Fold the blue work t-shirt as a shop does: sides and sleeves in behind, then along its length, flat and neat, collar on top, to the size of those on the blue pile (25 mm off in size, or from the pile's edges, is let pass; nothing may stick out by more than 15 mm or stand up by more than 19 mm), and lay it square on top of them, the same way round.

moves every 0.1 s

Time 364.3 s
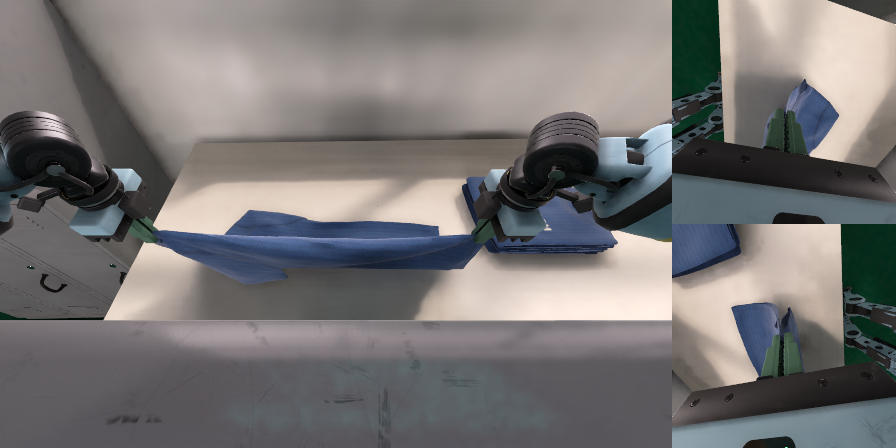C552 R569601321500600509500509400004e633551273 L413601322500600510501490600004e360546259 E500552

R500465502 L499465502
R500466502497500500500e497484506 L499466502498500500500
R500466501 L499466502497500500500
R501466502498500500500 L499466502497501501500
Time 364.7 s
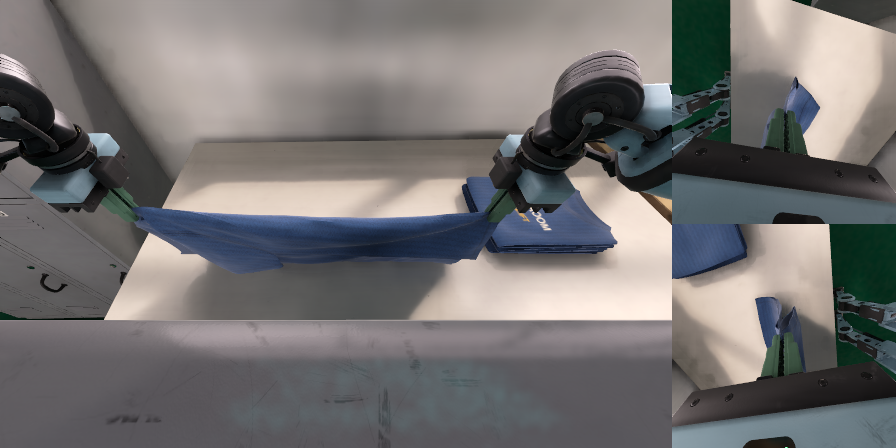C552 R569586322500600506500506400004e632545276 L412586323500600507500493600004e361542262 E500552

R501467502497500500500 L499467501497500501500
R500466502497500500500 L500466501497500500500
R500466502497500500500e494480507 L499466502
R500465502e495474504 L499466502498500500500
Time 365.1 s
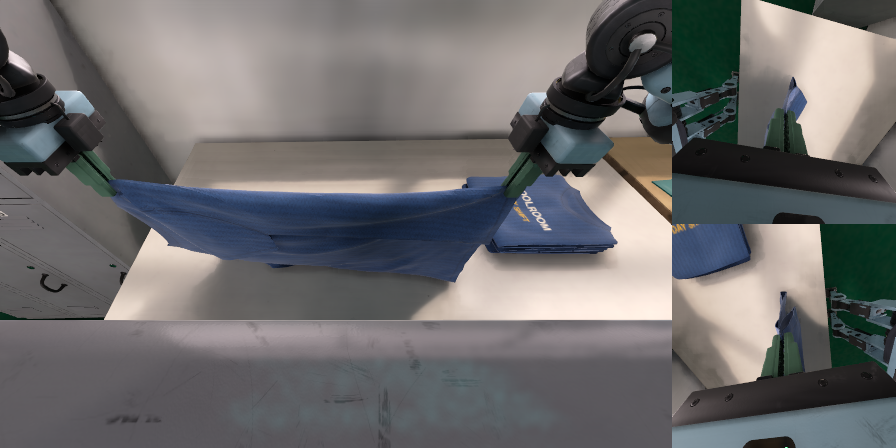C552 R569572323500600502500502400004e630538279 L412571324500600503501497600004e363538266 E500552

R500465501498501500500e496471501 L499466501497500500500e506485510
R501468498e497470498 L500468499e505480505
R501470496499500500500e498471494 L500470496e503478500
R500470494e498472493 L500470494e503478497
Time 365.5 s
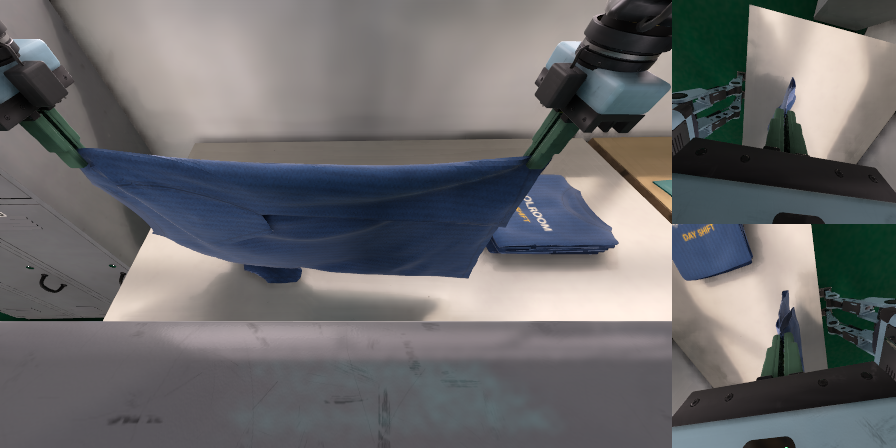C552 R570557322500600500500500400004e628526277 L412556323500600501501499600004e365531268 E500552

R500470493e497472492 L500470494e503477496
R500471494e496473492 L500472494e503477496
R500470495e496473491 L500471494e504477495
R500470494e495473490 L500471494e504477493
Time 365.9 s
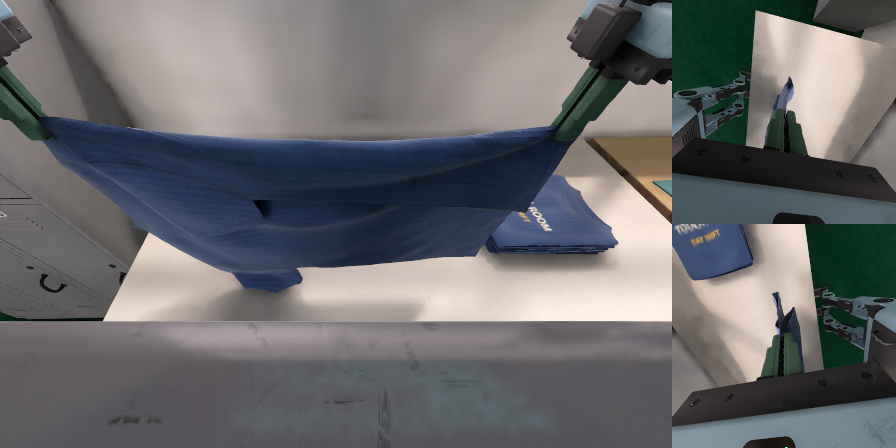C552 R569544320500600500500500400004e627514274 L412544320499600501500499600004e366521266 E500552

R500470494e494473488 L500470494e505476494
R500471494e493473488 L500470494499501500500e506476493
R500471494e493478490 L500471495e507476494
R500470494 L501470495e507477493
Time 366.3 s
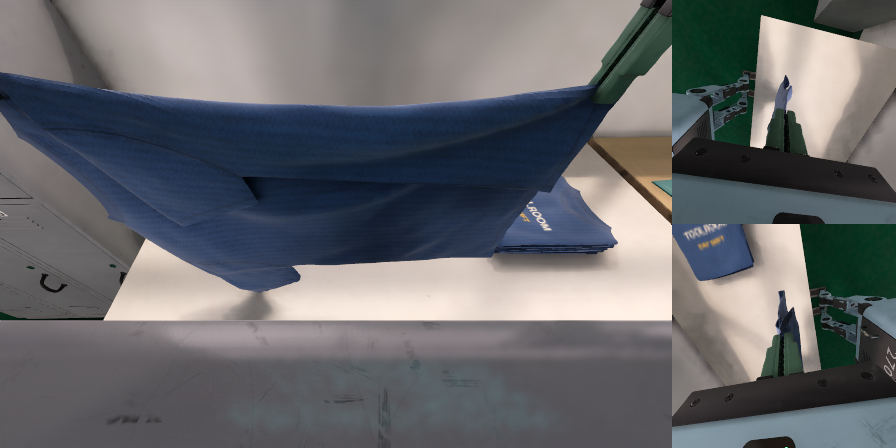C552 R569531317500600500500500400004e624503269 L412531318499600500501500600004e369510263 E500552

R500473495 L500473495500500500500e507480495
R500482497 L500483496e504488496
Le501495499
L500501501
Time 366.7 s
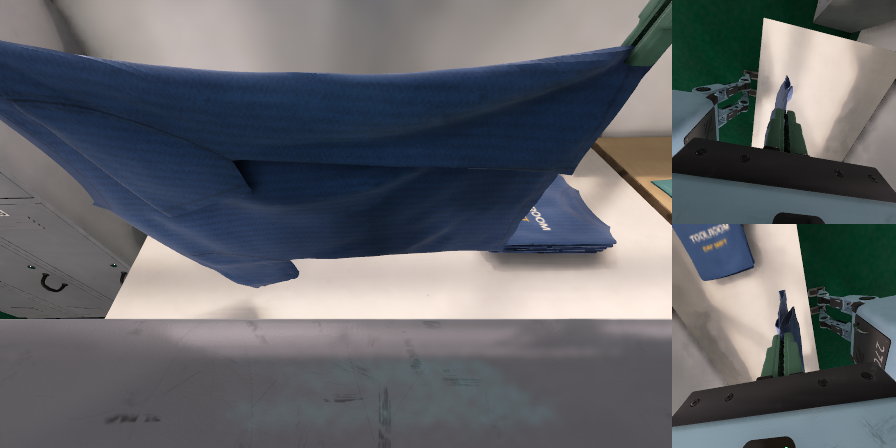C552 R569524317500600500500500400004e622499269 L412523317499600501501499600004e371505262 E500552

L500500501
hold
hold
hold
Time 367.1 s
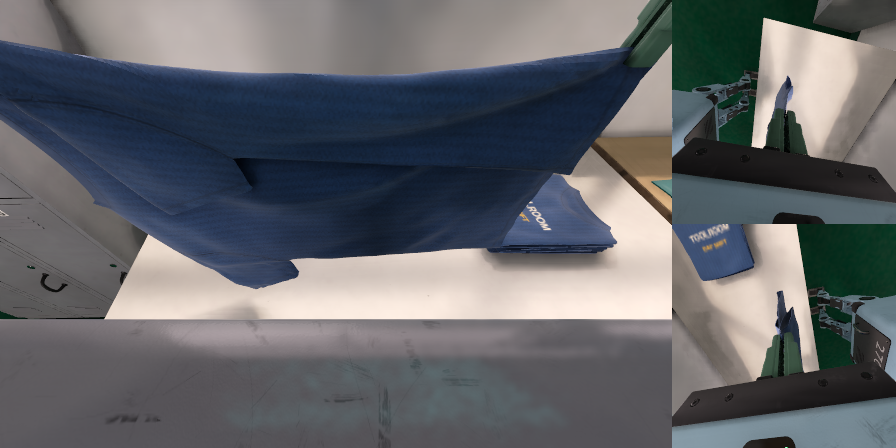C552 R569524316500600500500500400004e622500269 L412523317499600500501500600004e371505262 E500552

R500500499
L500500500
hold
hold
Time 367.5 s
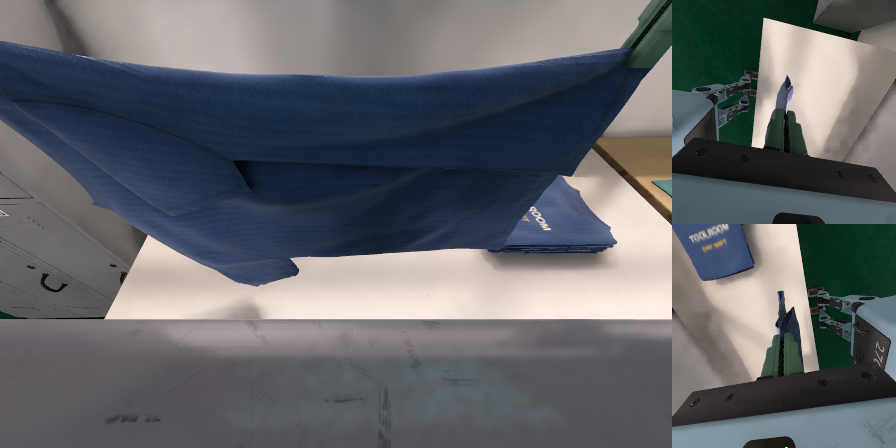C552 R569524316500600500500500400004e622500269 L412523317499600500501500600004e371505262 E500552

hold
hold
hold
hold
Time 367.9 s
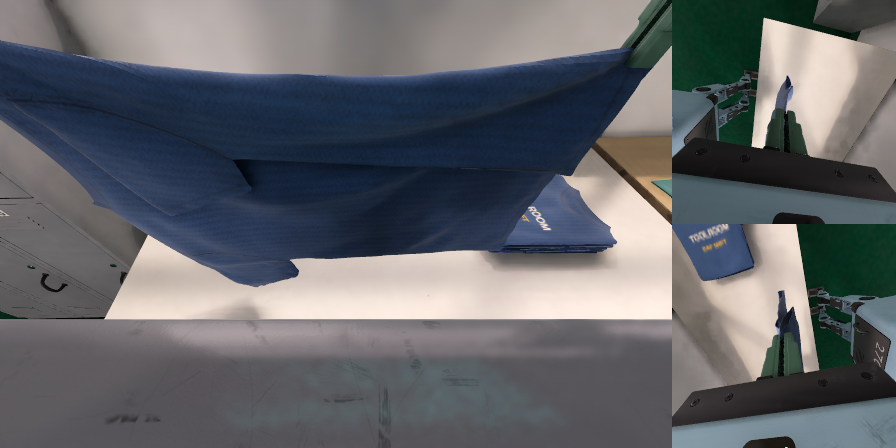C552 R569524316500600500500500400004e622500269 L412523317499600501501499600004e371505262 E500552

hold
hold
hold
hold
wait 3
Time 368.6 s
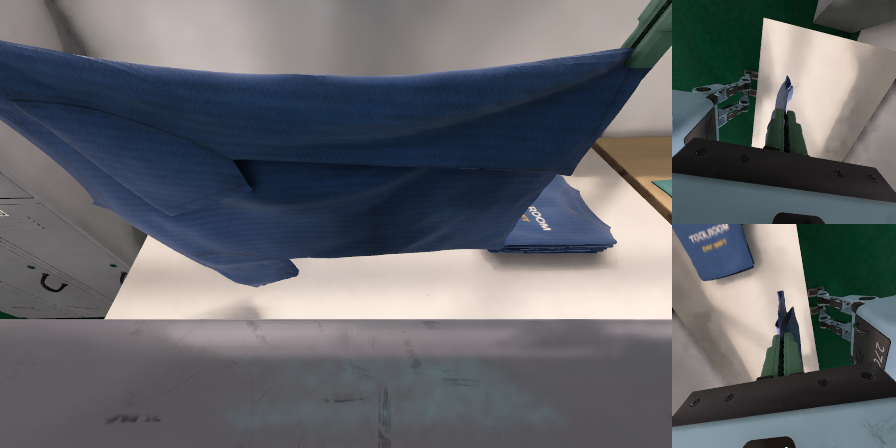C552 R569524316500600500500500400004e622500269 L412523317499600501501500600004e371505262 E500552

R501505499 L500506498
R502511497 L500513496499500499500
R502514496 L500516495
R502513498 L500515497
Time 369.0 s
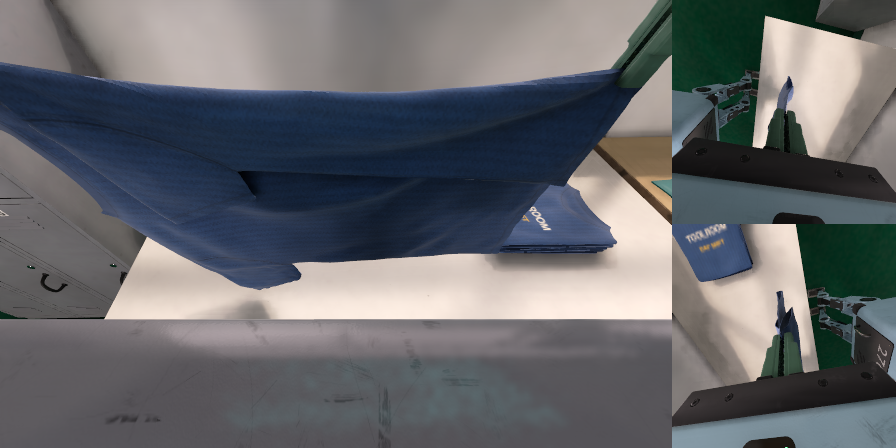C552 R570529315500600500500500400004e624502268 L412529315500600500501500600004e369508261 E500552

R501514507 L500515507501500500500
R501515517501500500500 L500515516
R501516522 L500516522501500500500e504499508
R500515522502500500500 L500515523
